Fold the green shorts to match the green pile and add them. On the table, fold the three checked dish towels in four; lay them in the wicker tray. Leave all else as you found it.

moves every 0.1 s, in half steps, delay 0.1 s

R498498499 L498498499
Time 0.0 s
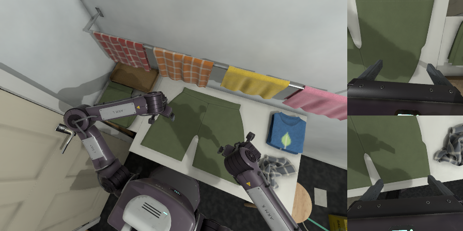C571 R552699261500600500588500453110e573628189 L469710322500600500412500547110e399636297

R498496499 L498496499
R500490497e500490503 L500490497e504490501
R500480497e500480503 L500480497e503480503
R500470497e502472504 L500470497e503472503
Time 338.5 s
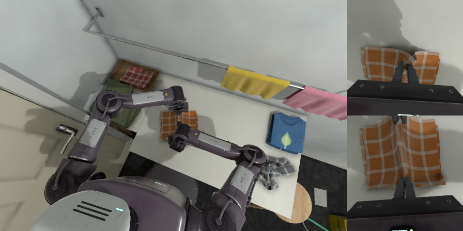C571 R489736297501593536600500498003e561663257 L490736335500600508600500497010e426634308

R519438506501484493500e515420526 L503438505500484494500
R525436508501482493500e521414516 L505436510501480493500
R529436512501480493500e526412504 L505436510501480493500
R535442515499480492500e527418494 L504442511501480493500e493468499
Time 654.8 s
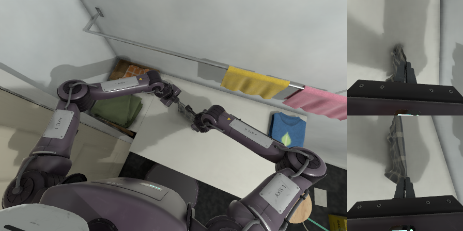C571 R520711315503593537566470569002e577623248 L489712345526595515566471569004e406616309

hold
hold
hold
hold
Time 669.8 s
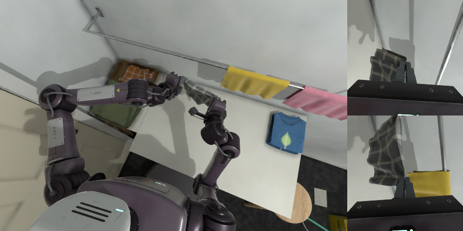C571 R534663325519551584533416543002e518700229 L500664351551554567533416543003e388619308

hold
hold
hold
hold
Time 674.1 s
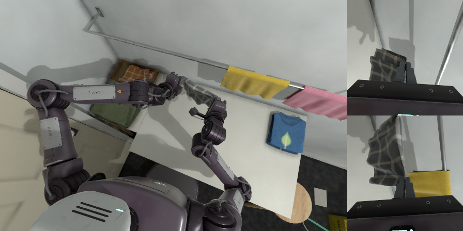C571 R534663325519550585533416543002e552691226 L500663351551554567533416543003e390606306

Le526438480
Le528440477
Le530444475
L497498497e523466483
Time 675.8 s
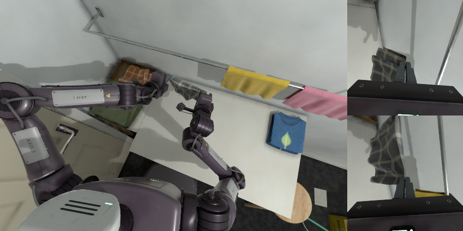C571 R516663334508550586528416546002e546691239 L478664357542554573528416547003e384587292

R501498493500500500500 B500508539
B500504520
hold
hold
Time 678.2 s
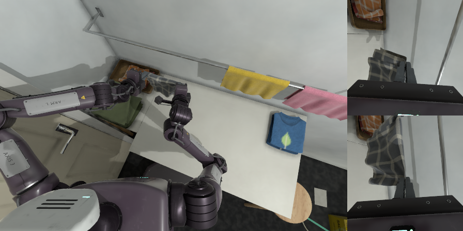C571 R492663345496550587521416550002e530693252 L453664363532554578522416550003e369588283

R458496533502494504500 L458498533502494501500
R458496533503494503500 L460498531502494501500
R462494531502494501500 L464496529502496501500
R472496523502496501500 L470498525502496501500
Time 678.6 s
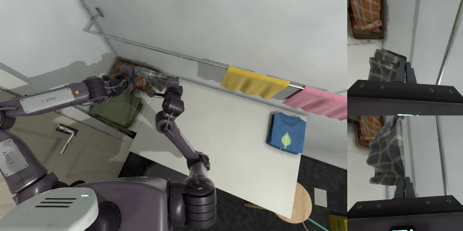C571 R483663354491549587521416550002e510697253 L444664371528554579520416550003e363592283

R481496515502498501500 L480498517e490516505
R490496505
L498498499
R501498496
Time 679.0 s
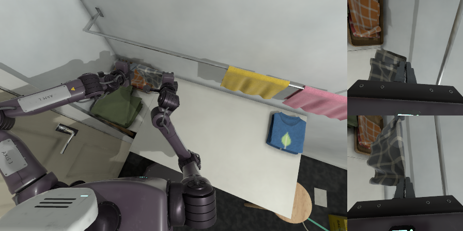C571 R478663358489549587520416550002e503696254 L438664375527554580520416550003e361594283

hold
hold
hold
L501498498
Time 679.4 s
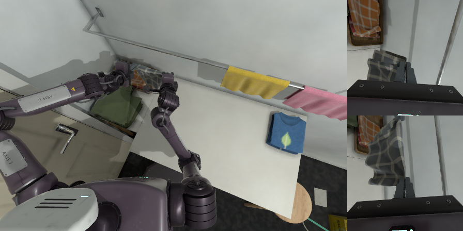C571 R478663358489549587520416550002e503696254 L439663375527554580520416550003e361594283

L504498498
hold
hold
hold
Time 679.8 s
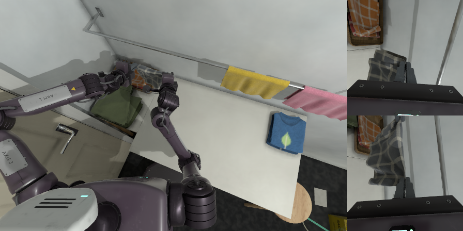C571 R478663358489549587520416550002e503696254 L439664375527554580520416550003e361594283

hold
hold
hold
hold
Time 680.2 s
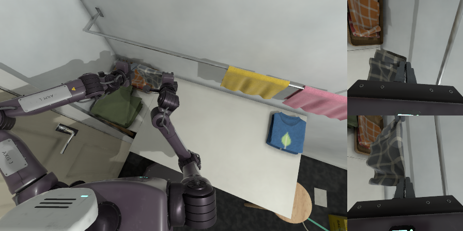C571 R478663358489549587520416550002e503696254 L439664375527554580520416550003e361594283

Re505504494
Re525506493
Re538506490
Re552506487
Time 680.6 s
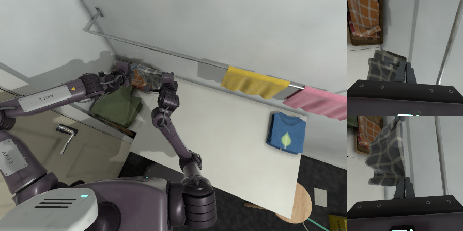C571 R478663358489549587520416550002e504696254 L439664375527554580520416550003e361594283

Re567506487 L500498497
Re580506485
R501498498e591504484
Re602504483
Re574500485
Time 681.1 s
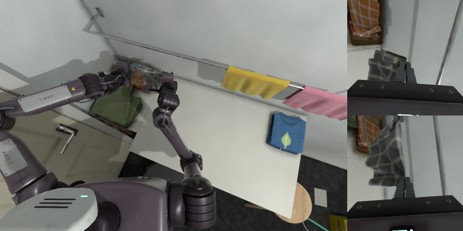C571 R478662359489548587521416549002e508696254 L439664375527554580520416550003e361594283

Re532500491
Re506500500
Re505496507
Re512492513
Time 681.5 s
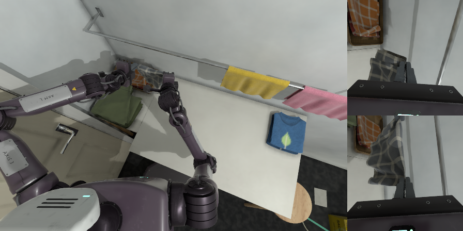C571 R479663358489549587520416550002e520696252 L439663375527554580520416550003e361594283

R500498497e513490519
Re513488522
Re514486523
Re519482527
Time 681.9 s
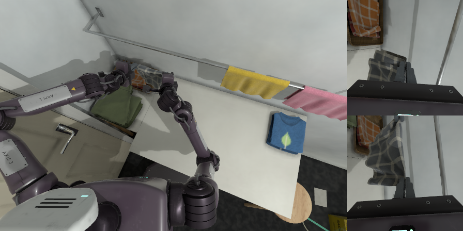C571 R478663358489548587520416550002e524693256 L439664375527554580520416550003e361594283

Re523478531
Re528474532
Re534468535
Re534466535
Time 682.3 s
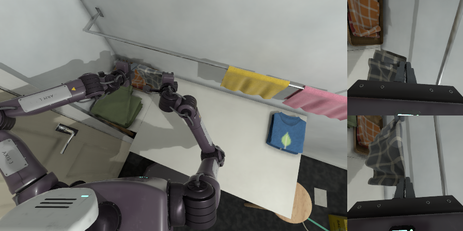C571 R478663358489548587520416550002e530689261 L439663375527554580520416550003e361594283

hold
hold
hold
hold
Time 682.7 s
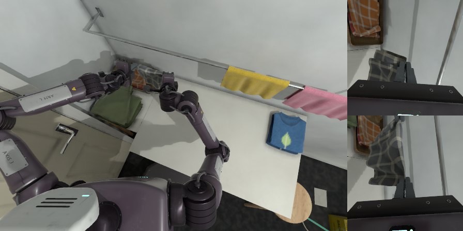C571 R478663358489549587520416550002e534685265 L439664375527554580520416550003e361594283

hold
hold
hold
hold
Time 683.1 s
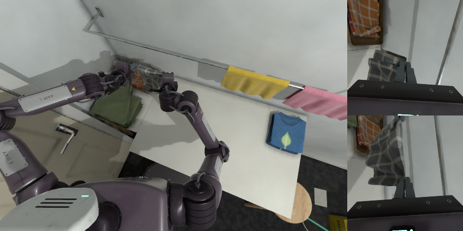C571 R478663358489549587520416550002e533685265 L439663375527554580520416550003e361594283

hold
hold
hold
hold
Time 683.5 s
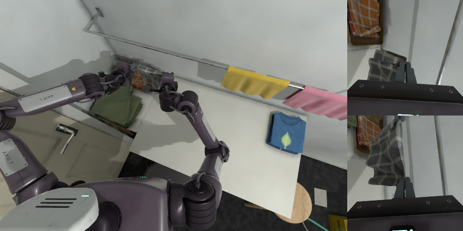C571 R478663358489549587520416550002e533685265 L439663375527554580520416550003e361594283

hold
Re516488509
Re532470518
Re544456525
Re552446529
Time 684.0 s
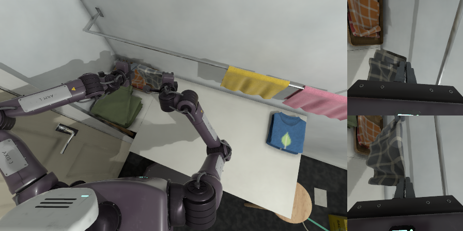C571 R478663358489548587520416550002e537682267 L439663375527554580520416550003e361594283

Re550442528
Re550436525
Re545434521
Re542432518
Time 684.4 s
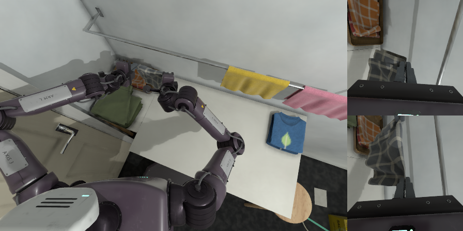C571 R478663358489548587520416550002e547669272 L439664375527554580520416550003e361594283

Re538432514
Re534430513
Re528434511
Re523434510
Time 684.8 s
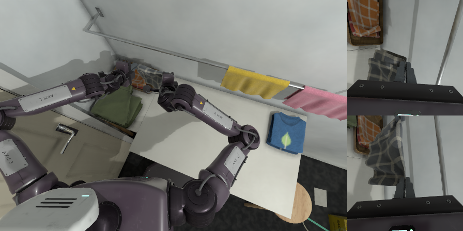C571 R478663358489548587520416550002e556654275 L439663375527554580520416550003e361594283

Re519434509
Re515436508
Re510438506
Re508438507
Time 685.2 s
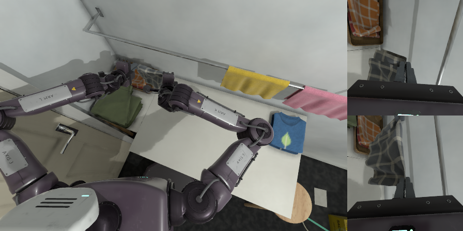C571 R478663358489549587520416550002e560639277 L439663375527554580520416550003e361594283

Re505438504
Re499440502
Re494440500
R500498497e494452498
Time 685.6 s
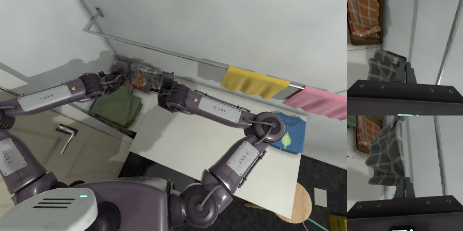C571 R478663358489549587520416550002e561625277 L439663375527554580520416550003e361593283

Re496476499
R500498497500500500500
hold
hold
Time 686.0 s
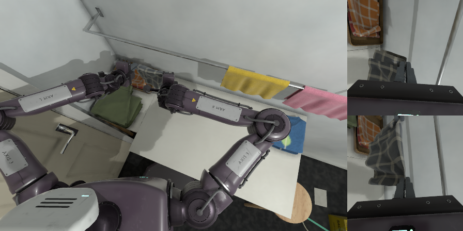C571 R478663358488549587520416550002e560619277 L439663375527554580520416550003e361594283

hold
hold
hold
R498502496 L500502497
R498512496e499514502 L500512497e505518504
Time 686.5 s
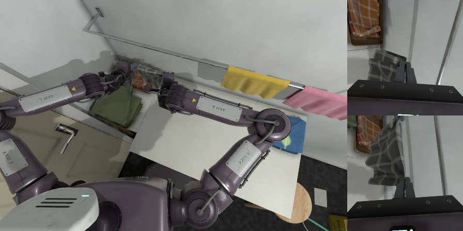C571 R479663358489549587520416550002e560619277 L439664375527554580520416550003e361594283

R498526499e499530502 L498526499e503532503
R498538499e499540502 L498538499e505542504
R498546499e499544502 L498546499e503546505
R498546496e499544502 L498546496e503548505
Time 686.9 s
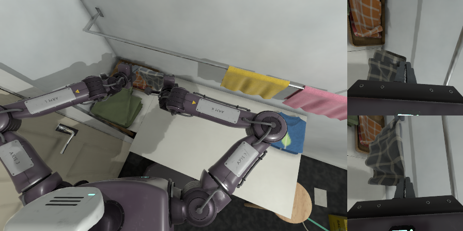C571 R479669358489549587520416550002e560624277 L439669375527554580520416550003e361600283

R500542497e500544500 L498542496e503546505
R500534497e499540502 L498536496e505542504
R500534497e499540502 L500536497e505542504
R498536496e499540502 L500538497e505542504
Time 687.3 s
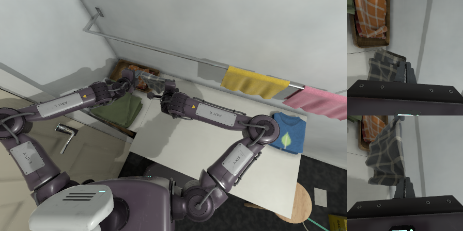C571 R479679358489549587520416550002e560634277 L439679375527554580520416550003e361609283

R497536497e499538502 L498536499e505542504
R498536499e499538502 L498534499e503540503
R500536497e499538502 L500534497e503540503
R500536497e499540502 L500536497e503542503
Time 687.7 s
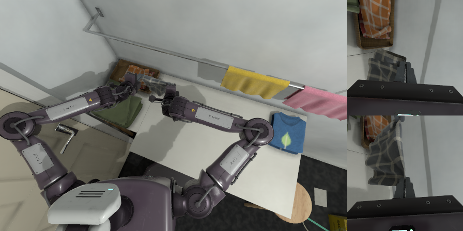C571 R478686358488549587520416550002e560642277 L439687375527554580520416550003e361618284

R500534497e499540502 L500536497e503542503
R500538497e499542502 L500538497e503542503
R498536499e499540502 L498536499e503542503
R497528497e497536503 L497528497e503538500
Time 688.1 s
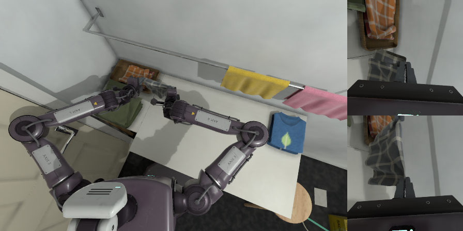C571 R479696358488549587520416550002e560651277 L439697375527554580520416550003e361626284

R498514496e497524503 L498516496e503526500
R498504496 L500504497e503512503
Le505504504
hold
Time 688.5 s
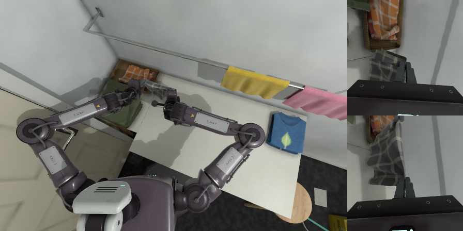C571 R478700358488549587520416550002e560656277 L439701375527554580520416550003e361632283

hold
hold
hold
hold
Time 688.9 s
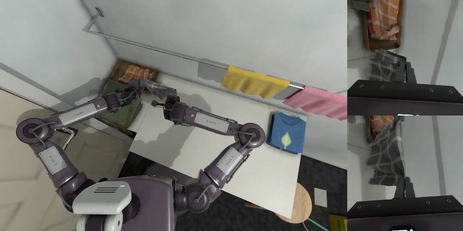C571 R478700358489549587520416550002e560656277 L439701375527554580520416550003e361632283

hold
R498494514 L497496513
R496488531 L495492530
R492484546503500500500 L493490547501500498500
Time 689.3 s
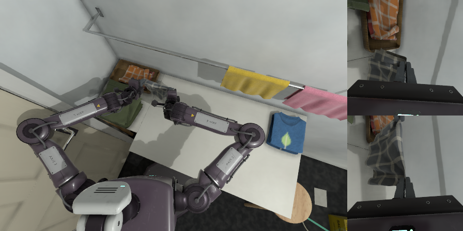C571 R478700359489549587520416550002e560656278 L439701376527554580520416550003e361632283

R488482553 L490488555503500500500
R487482555504500498500 L485486556504500498500
R484482555e470490522 L485488553
R481484552 L479490551503500500500e510524516
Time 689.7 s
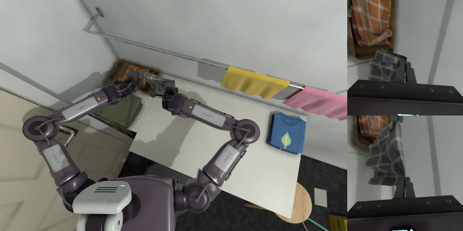C571 R476697371489547587520415549002e556656282 L437698388527552581520415548003e364634286

R478486550503500500500 L477490551e507530517
R475492547504500498500 L474494549504498498500e508528515
R473496546504500498500 L472496544e511520512
R469496545504500498500 L466498545504500498500e511520512
